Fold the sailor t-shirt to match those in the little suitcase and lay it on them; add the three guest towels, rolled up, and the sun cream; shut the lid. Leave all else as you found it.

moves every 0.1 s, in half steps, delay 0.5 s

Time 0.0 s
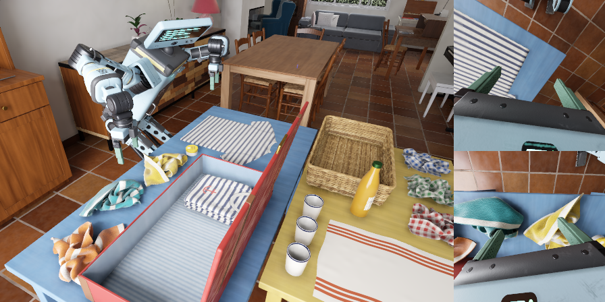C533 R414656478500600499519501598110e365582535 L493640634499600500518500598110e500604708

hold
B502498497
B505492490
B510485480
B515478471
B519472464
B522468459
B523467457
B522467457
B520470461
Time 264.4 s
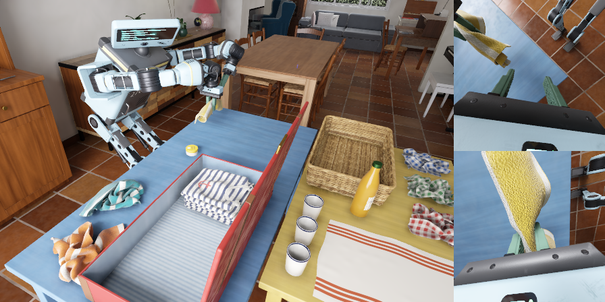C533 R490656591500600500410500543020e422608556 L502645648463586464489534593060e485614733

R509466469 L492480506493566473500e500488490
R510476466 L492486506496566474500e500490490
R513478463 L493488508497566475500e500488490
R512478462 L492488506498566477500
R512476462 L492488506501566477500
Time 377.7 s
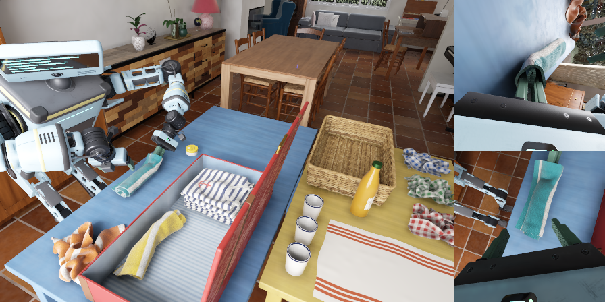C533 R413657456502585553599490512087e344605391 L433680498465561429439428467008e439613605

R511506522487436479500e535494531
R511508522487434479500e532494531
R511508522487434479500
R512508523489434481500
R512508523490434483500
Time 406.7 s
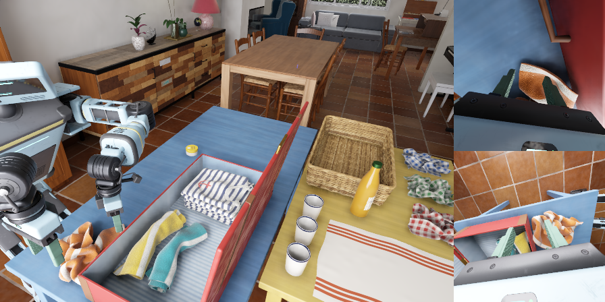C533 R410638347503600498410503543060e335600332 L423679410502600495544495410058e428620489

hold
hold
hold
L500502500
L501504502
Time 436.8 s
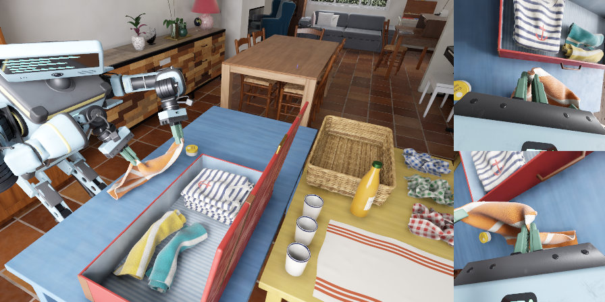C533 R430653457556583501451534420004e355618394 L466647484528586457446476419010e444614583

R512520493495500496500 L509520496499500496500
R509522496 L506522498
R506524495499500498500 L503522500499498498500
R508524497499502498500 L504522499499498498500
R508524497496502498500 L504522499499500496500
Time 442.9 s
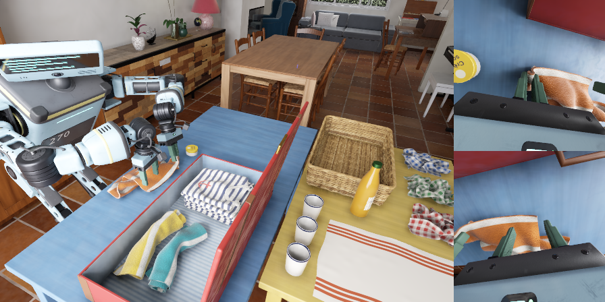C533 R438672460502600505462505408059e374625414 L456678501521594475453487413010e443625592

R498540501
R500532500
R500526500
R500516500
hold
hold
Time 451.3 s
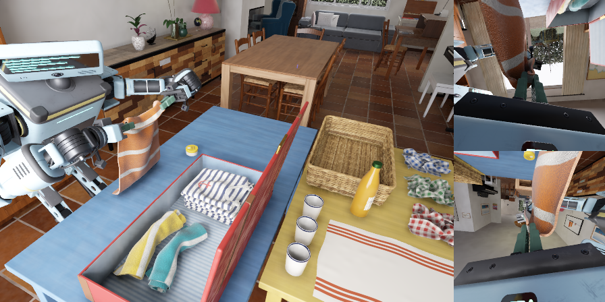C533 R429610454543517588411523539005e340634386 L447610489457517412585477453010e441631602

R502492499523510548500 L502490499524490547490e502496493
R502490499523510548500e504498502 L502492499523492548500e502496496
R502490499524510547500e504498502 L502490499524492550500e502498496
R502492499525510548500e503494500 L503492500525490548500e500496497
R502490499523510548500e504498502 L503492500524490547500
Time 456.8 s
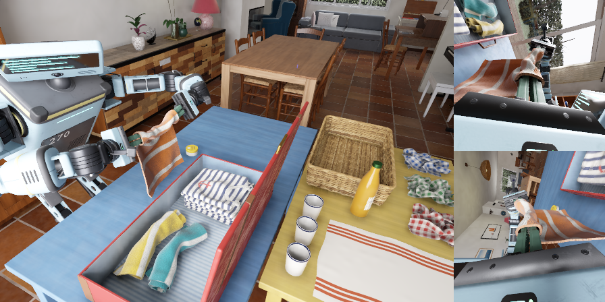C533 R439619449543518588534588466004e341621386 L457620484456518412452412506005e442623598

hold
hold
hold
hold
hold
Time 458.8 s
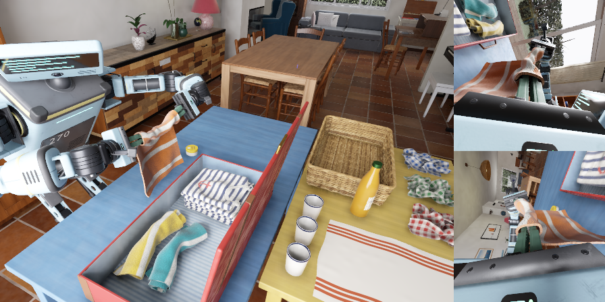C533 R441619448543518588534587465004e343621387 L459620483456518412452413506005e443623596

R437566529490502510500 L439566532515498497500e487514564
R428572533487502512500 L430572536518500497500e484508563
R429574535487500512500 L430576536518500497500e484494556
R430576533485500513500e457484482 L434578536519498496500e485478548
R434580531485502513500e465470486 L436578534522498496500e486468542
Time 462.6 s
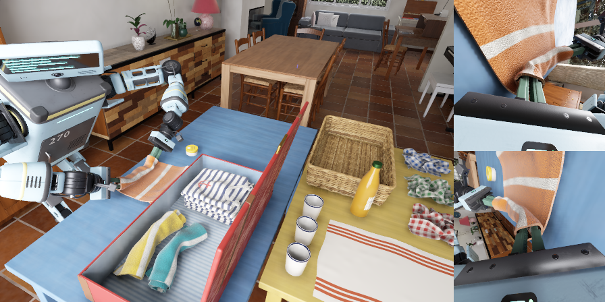C533 R410676457535559572509575434010e330609384 L430680498464560428442426467005e439613605

R500500500 L500500500
hold
hold
hold
hold
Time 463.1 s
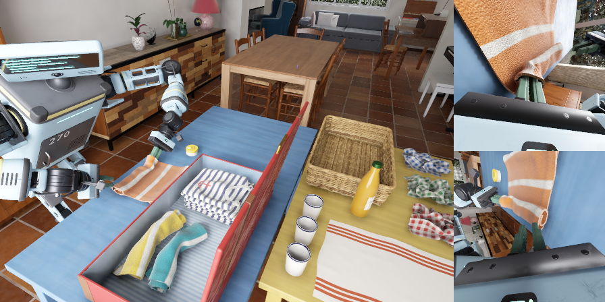C533 R406667449535559572509575434013e320606382 L430680498465560428442426467005e439613605

R502500499498498497500
R503502498495496494500
R505504496493496490500e505492504
R505506494491494487500
R507506492488490484500
R510506490485488479500
R512508489482488476500
R513508488480484473500
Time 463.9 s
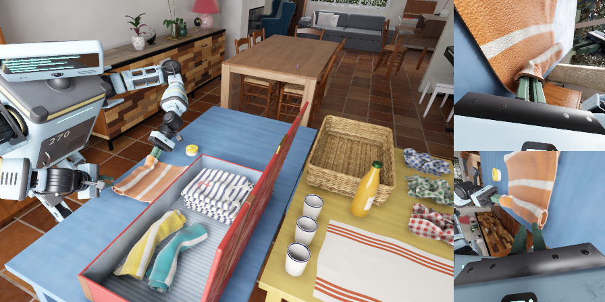C533 R406667449536560572513573433013e321606382 L430680498465560428442426467005e439613605

R517508485478482469500
R518508484472480466500
R519506481470478462500
R521504482468476459500
R523504481465474456500
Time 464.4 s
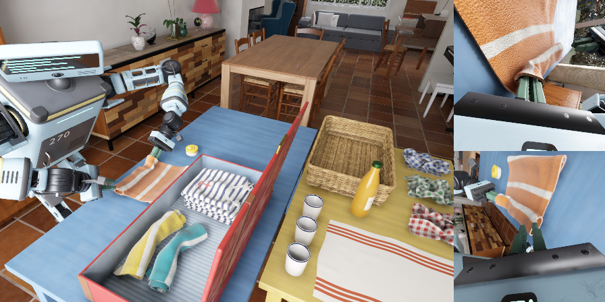C533 R408669446540562567530561426013e321606382 L430680498465560428442426467005e439613605

R525502480463472456500
R526500478459470453500e499506498
R527498480456468450500e499506498
R527494480452466448500e499508498
R527490480448464446500e499510498
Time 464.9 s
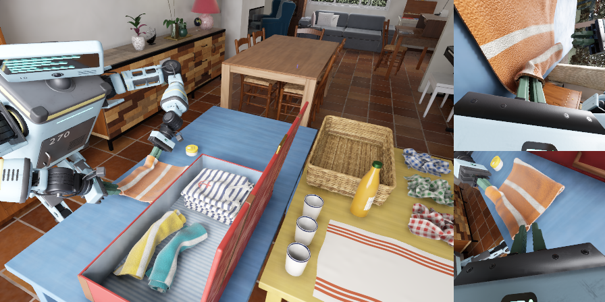C533 R413671442548564559560525424013e320609381 L430680498465560428442426467005e439613605

R529488482446464446500e499508498
R530486483444464444500e499508498
R528480487440462442500
R526476488438462442500
R523474491435460441500
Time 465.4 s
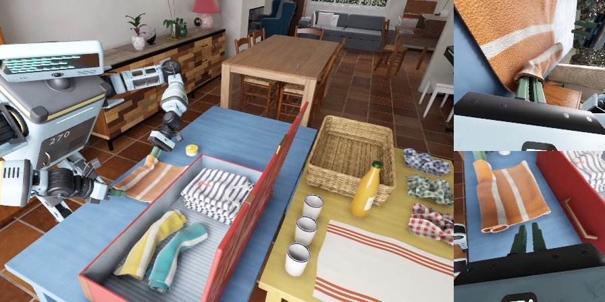C533 R421670436563560549577458452013e320612381 L430680498465560428442426467005e439613605

R521472492432462441500
R519472496429462440500e496512495
R516470501428462439500
R510470503428464439500
R508468507425464438500
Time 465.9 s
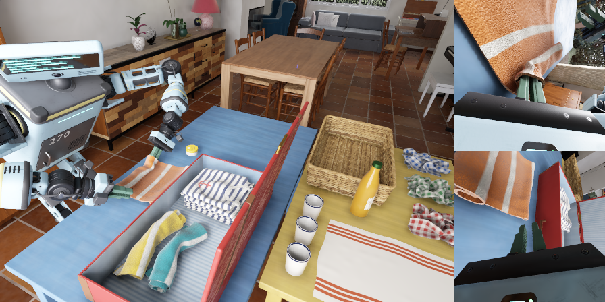C533 R428666432575550543552415508013e320613380 L430680498465560428442426467005e439613605

R503470510424464437500
R498472514423466435500
R495476516424468437500
R491478519424470437500e493510498
R488480521424470437500e497506500
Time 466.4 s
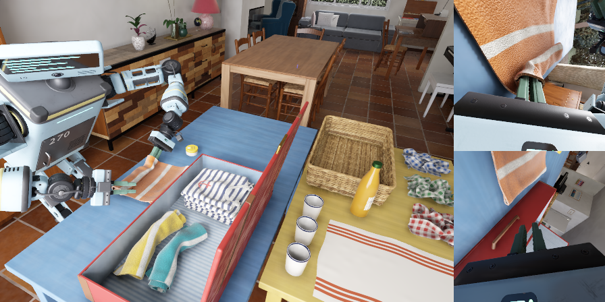C533 R433658432584533544489431572013e319617380 L430680498465560428442426467005e439613605

R484486522424470434500e497510500
R481490521426470435500e494514499
R477494522427470434500e494512499
R475500523428472436500
R474504522432472438500
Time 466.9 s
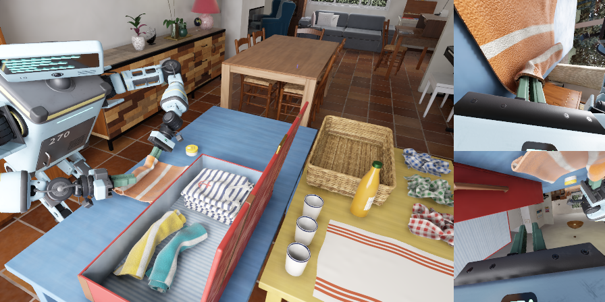C533 R431650436583515554444524580013e317621379 L430680498465560428442426467005e439613605

R473508520435472438500
R473512517436474440500
R473516517439474440500
R473518514442472444500
R474522512446472446500
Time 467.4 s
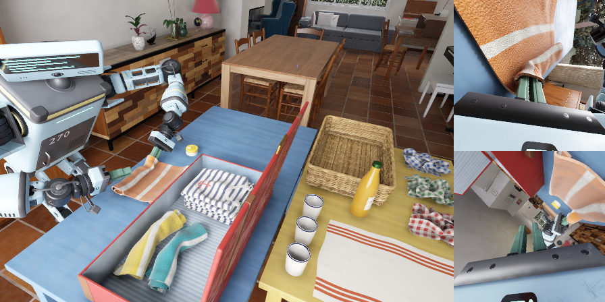C533 R426648442575510566463588529013e316623379 L430680498465560428442426467005e439613605

R474524509448474449500e497500500
R475526506452474451500
R475526503453474453500
R477528502457476457500
R478528501461476459500
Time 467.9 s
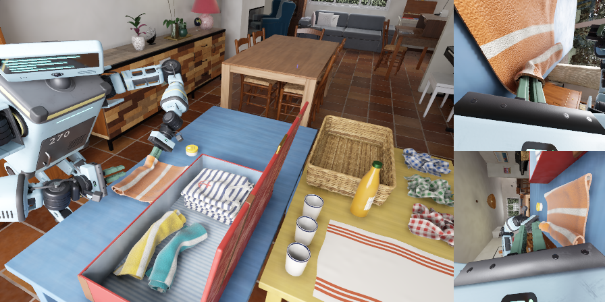C533 R418652447561515578523591464013e314627379 L430680498465560428442426467005e439613605

R480528500463476463500
R483526497465478466500
R485524496470478470500
R485522496473480473500
R488520494475482476500
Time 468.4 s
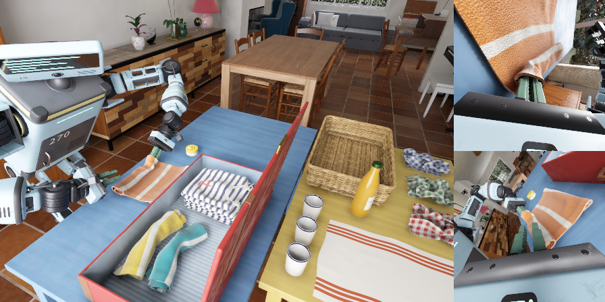C533 R412659448551525582564553444013e313628379 L430680498465560428442426467005e439613605

R489518495479484481500
R492516496483488483500
R492512496487488485500
R494510495489490488500
R496508498491494491500
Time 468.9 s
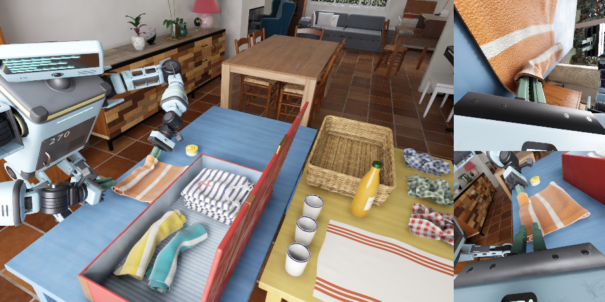C533 R407667447543537582587508451013e312630379 L430680498465560428442426467005e439613605

R497506500495496496500
R499502498497498500500
hold
hold
R500500503500500500540
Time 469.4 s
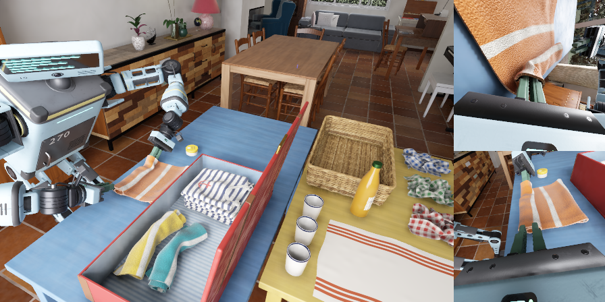C533 R405670446540542581591490460013e312630379 L430680498465560428442426467005e439613605

R500504507500500500540
R500510510502502499540
R502514513503502500540
R506516515504502502537
R510520520507502502500
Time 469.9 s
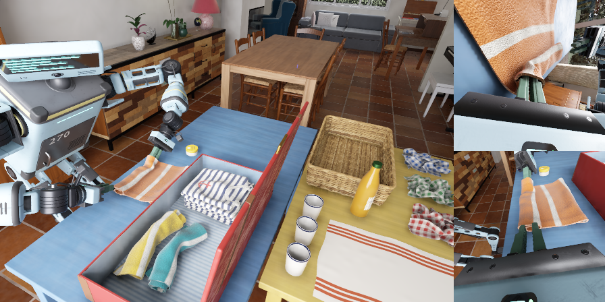C533 R405671446539544581592488462013e312630379 L430680498465560428442426467005e439613605

R511522522506502501500
R513520525
R514520529
R514520529
R514520527
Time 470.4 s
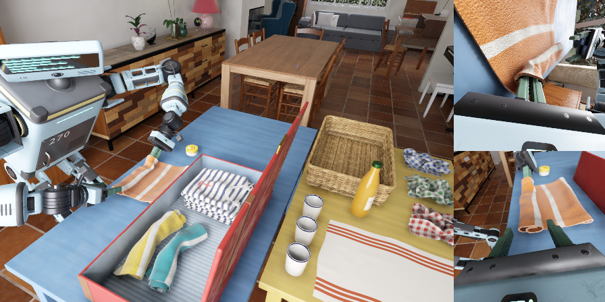C533 R405674449540542581591489461084e314633379 L430680498465560428442426467005e439613605

R512514523501500502500
R509508519e517500503
Re511496502
R501500502
hold
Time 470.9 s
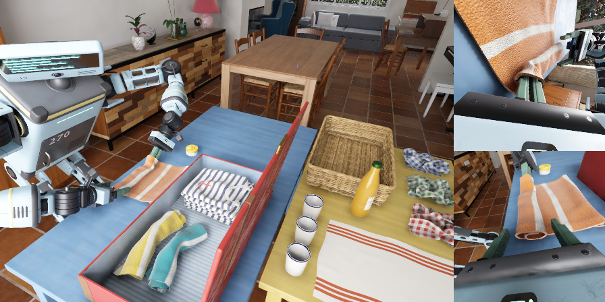C533 R409680457540541582591490460086e321637381 L430680498465560428442426467005e439613605

hold
hold
R500500500500500500460
R500502500499500498460
R500502500499500498460
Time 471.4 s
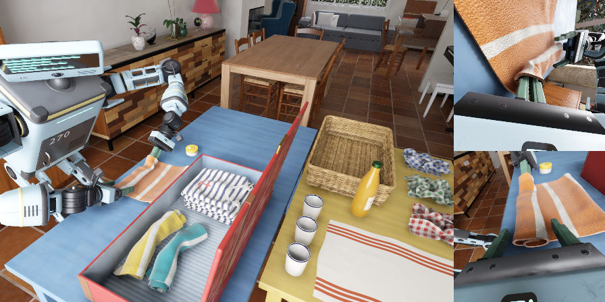C533 R411681460540541582591491460086e324636381 L430680498465560428442426467005e439613605

R500500500500500500460
R500498500500500500490
R500496500500500500490
R500494500500500500490
R500494500500500500490
R500496500500500500490
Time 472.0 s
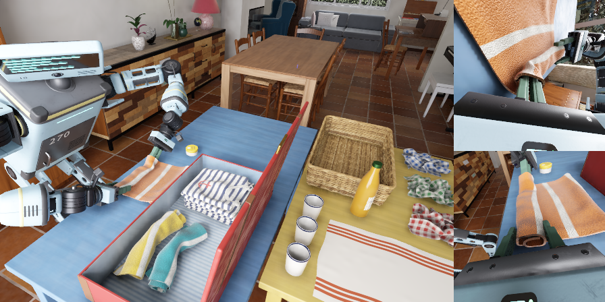C533 R411681460540541582591490460047e323637381 L430680498465560428442426467005e439613605

R500498500500500500490
R500500500500500500490
R500500500500500500492
R500500500500500500494
R500500500500500500495
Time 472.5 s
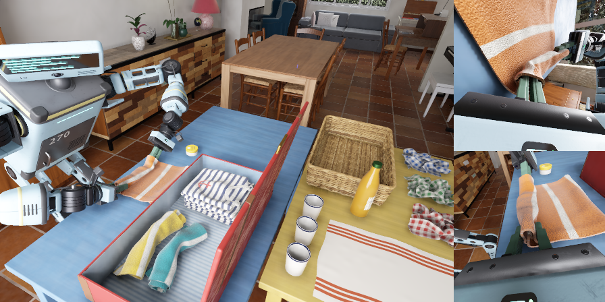C533 R411680460540541582591490460020e323636381 L430680498465560428442426467005e439613605

R500500500500500500495
R500500500500500500495 L500500500502500499516
L501500502
hold
hold
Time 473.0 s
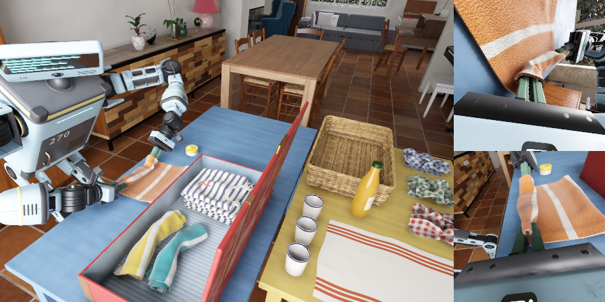C533 R411680460540541582591490460009e323636381 L430680498465560428442426467005e439613605

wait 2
L501498502500500503492
L502496506
L505494511
L506488515
L511484522
L513482528
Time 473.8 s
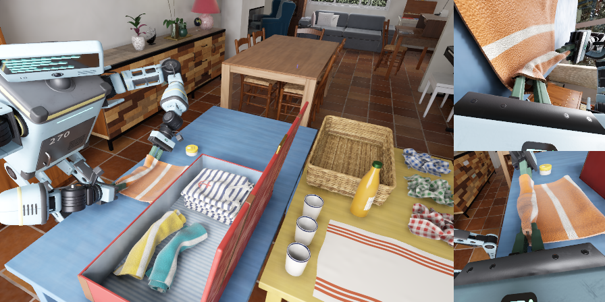C533 R411680460540541582591490460009e323636381 L430680498465560428441426466018e439612605

L518472534
L520462537500500500503
L519458536
L515460531
L510476517
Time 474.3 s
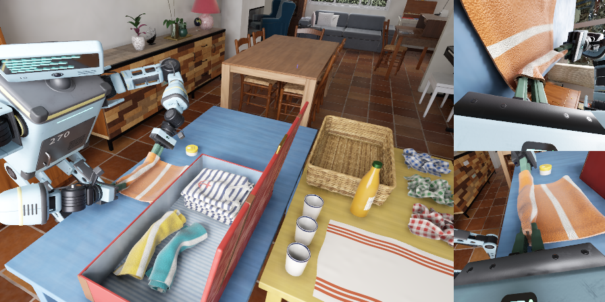C533 R411680460540541582591490460009e323636381 L431677502464560428442425467010e436612610

hold
hold
L499500498
hold
hold
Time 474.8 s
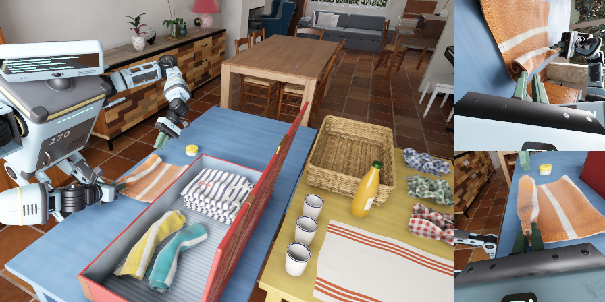C533 R411680460540541582591490460009e323636381 L436667511464559428442425467013e431609619

hold
L497486502
L494474505
L491470504
L492474503
L497486502
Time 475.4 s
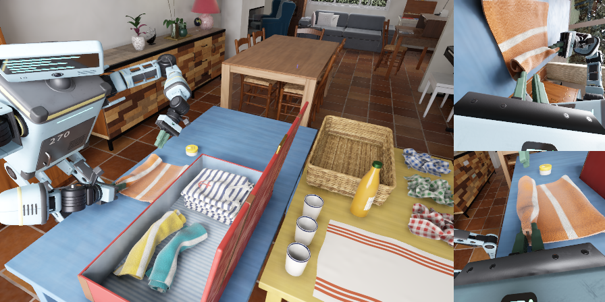C533 R411680460540541582591490460009e323636381 L436667511464559428443425467013e431609619

L498496501
hold
hold
hold
L502500499500500497500
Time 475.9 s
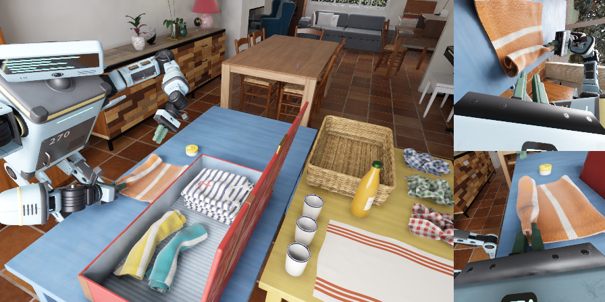C533 R411680460540541582591490460009e323636381 L434661512464559428442425467013e429604620

L503502500499502496500
L504504499497504492500
L509504499495504486500
L512506499494506482500
L513508498493510478500
L518510497493512473500
L519510496492514469500e502498496
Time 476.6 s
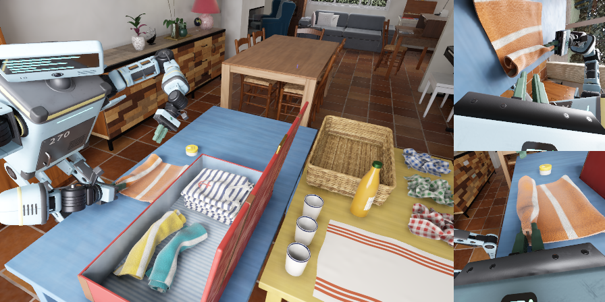C533 R411680460540541582591490460009e323636381 L435661512465560428440427469013e429604620

L522510496491516464500
L526510496489518458500
L528510494490518455500
L530508493489522451500
L531506492488524447500
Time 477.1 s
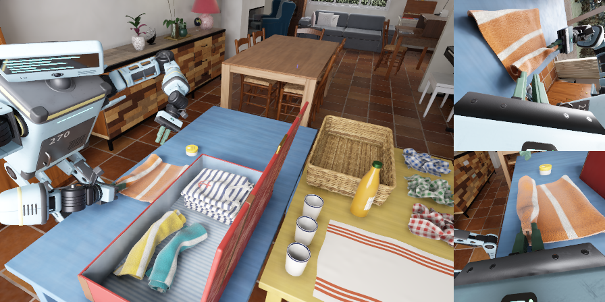C533 R411680460540541582591490460009e323636381 L438663511471562427424439478013e429605620

L534504492489526444500
L536502491488528439500
L536500491490530435500
L537498490490532433500
L536494488490532428500
